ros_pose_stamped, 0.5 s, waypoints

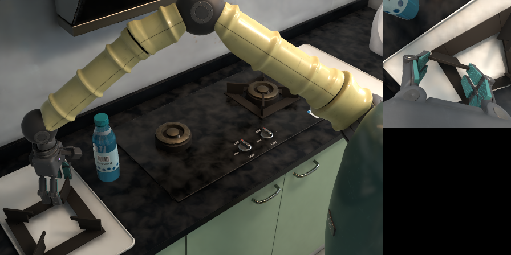R 896 -212 64, 0 -8 -100, 14 99 -8, 82. Base. Camera 531 749 1040, -1 -78 -62, -100 0 0
pose: {position: {x: 0.8960, y: -0.2117, z: 0.0637}, orientation: {x: 0.070, y: 0.997, z: -0.038, w: 0.001}}
gripper: {position: 0.0817}
base: {forward: 0.0000, left: 0.0000, turn_left: 0.000}

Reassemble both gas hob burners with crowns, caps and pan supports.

pose: {position: {x: 0.8975, y: -0.1617, z: 0.1825}, orientation: {x: 0.066, y: 0.962, z: -0.265, w: -0.018}}
gripper: {position: 0.0718}
base: {forward: 0.0003, left: 0.0000, turn_left: 0.000}
